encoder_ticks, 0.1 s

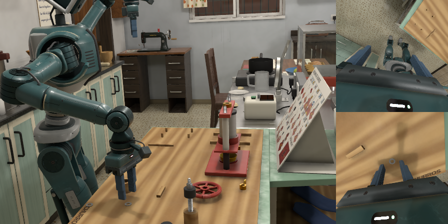R joints 103 111 -119 93 -96 73 -160, 231 -623 931, 1 0 -100, -58 -82 0, 40. L joints 143 43 -103 114 -45 98 -111, 316 157 1295, 0 0 -100, 0 -100 0, 110. Torso joints 484. Base. Camera 243 -1668 1442, 11 96 -27, 99 -13 -6
3216,3309,692,3107,960,2874,222,40,3676,2542,881,3340,1531,3162,787,110,484,0,0,2048

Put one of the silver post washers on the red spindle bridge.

3211,3304,685,3103,961,2867,224,40,3676,2542,881,3340,1531,3162,787,110,484,0,0,2048
